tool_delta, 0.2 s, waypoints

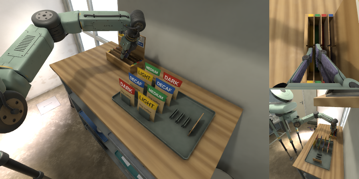R -59 418 708, -31 90 31, 71 0 70, 8. Base. Camera 502, 1 71 71, 100 -2 0

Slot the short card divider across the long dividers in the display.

R514499464499500501501 B500500500
